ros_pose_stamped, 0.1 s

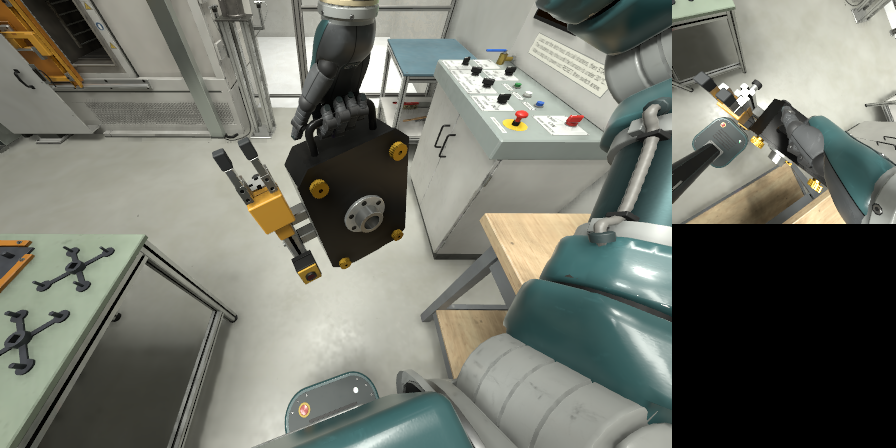R 381 -112 1237, -59 -9 -81, 79 18 -59, 0, tips 55 100 78, 23 51 64, 5 47 59, -12 45 56, -28 42 59. Base. Head -17 52. Camera 129 -27 1420, 58 -18 -79, -29 -96 0
pose: {position: {x: 0.3806, y: -0.1123, z: 1.2369}, orientation: {x: -0.598, y: -0.739, z: 0.229, w: 0.211}}
gripper: {position: 0.0000}
thumb: {thumb_x: 0.0546, thumb_y: 0.0999, thumb_z: 0.0782}
index: {index_x: 0.0229, index_y: 0.0512, index_z: 0.0637}
middle: {middle_x: 0.0050, middle_y: 0.0472, middle_z: 0.0593}
ring: {ring_x: -0.0120, ring_y: 0.0454, ring_z: 0.0563}
little: {little_x: -0.0282, little_y: 0.0419, little_z: 0.0591}
base: {forward: 0.0000, left: 0.0000, turn_left: 0.000}
head: {pan: -0.295, tilt: 0.908}

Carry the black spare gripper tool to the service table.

pose: {position: {x: 0.3856, y: -0.1114, z: 1.2499}, orientation: {x: -0.605, y: -0.745, z: 0.211, w: 0.185}}
index: {index_x: 0.0230, index_y: 0.0513, index_z: 0.0602}
middle: {middle_x: 0.0049, middle_y: 0.0485, middle_z: 0.0567}
ring: {ring_x: -0.0122, ring_y: 0.0465, ring_z: 0.0536}
little: {little_x: -0.0282, little_y: 0.0419, little_z: 0.0577}
base: {forward: 0.0479, left: -0.0170, turn_left: 0.000}
